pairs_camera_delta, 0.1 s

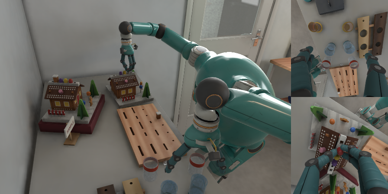R -105 -170 1258, 3 89 45, 75 28 -60, 7, tips 0 -13 145, 12 10 146, -12 12 146. L 138 194 581, -4 86 51, -100 1 -10, 126, tips 0 75 145, 12 -74 147, -12 -74 147. Base. Camera 652, 3 -86 -51

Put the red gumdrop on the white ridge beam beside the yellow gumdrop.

R: position x=+0 y=+8 z=+5 rotation rx=+0.0 ry=-0.1 rz=+0.2 grip=-7 thumb thumb_x=+0 thumb_y=+10 thumb_z=-4 index index_x=+0 index_y=-8 index_z=-3 middle middle_x=+0 middle_y=-9 middle_z=-4 | L: position x=+0 y=+0 z=+0 | base forward=+0 left=+0 turn_left=+0.0
